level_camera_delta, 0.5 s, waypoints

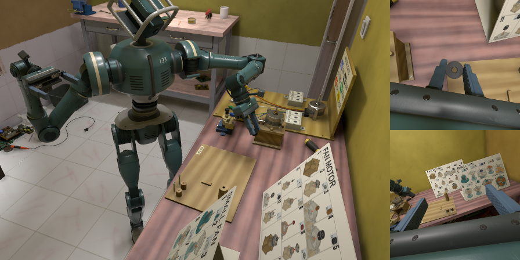R -427 424 826, 85 7 -53, -53 2 -85, 110. L 259 643 929, 43 82 -38, -65 -1 -76, 31. Base. Camera 804, 2 57 82, 100 -3 0

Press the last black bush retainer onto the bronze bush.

R500500500 L613440635500476500492 B500500500
